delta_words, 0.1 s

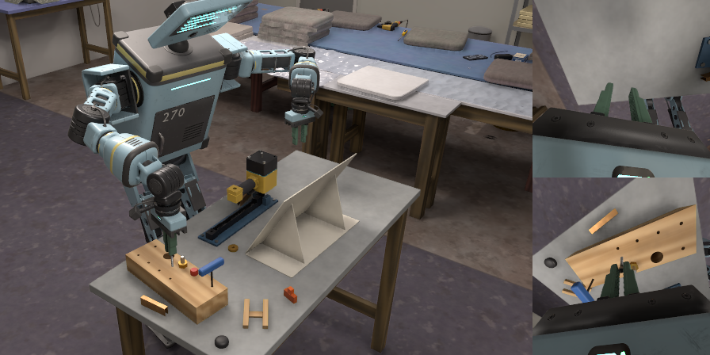R -240 892 1215, 0 100 0, -61 0 79, 9. L 142 897 1927, 1 100 0, -82 0 -58, 29. Base. Camera 1042, 1 48 88, 100 -2 0

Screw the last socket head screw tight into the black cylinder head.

R right 17 up 15 away 32 ccw 9 close 3 L right 0 B500500500
